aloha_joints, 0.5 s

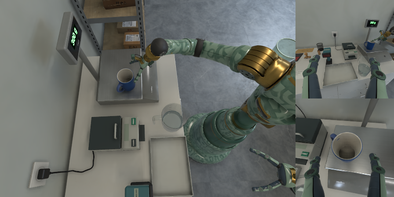R joints -20 53 56 110 -132 83 -73, 291 -540 1080, 56 -38 -73, -57 -82 0, 83, tips 0 -50 96, 0 49 97. L joints 36 17 -16 144 -126 78 -83, 335 -4 1208, 53 -83 -18, -85 -53 -2, 83, tips 0 50 96, 0 -49 97. Torso joints 451. Camera 508 -217 1693, -25 -28 -93, -68 73 -4
[0.620, 0.299, -0.282, 2.515, -2.202, 1.358, -1.446, 1.00, 0.000, 0.050, 0.096, 0.000, -0.049, 0.097, -0.349, 0.926, 0.976, 1.919, -2.302, 1.453, -1.271, 1.00, 0.000, -0.050, 0.096, 0.000, 0.049, 0.097, 0.451]

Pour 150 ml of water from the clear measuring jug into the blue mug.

[0.623, 0.298, -0.282, 2.514, -2.202, 1.360, -1.445, 1.00, 0.000, 0.050, 0.096, 0.000, -0.049, 0.097, -0.348, 0.979, 0.972, 1.927, -1.929, 1.566, -1.616, 1.00, 0.000, -0.050, 0.096, 0.000, 0.049, 0.097, 0.451]
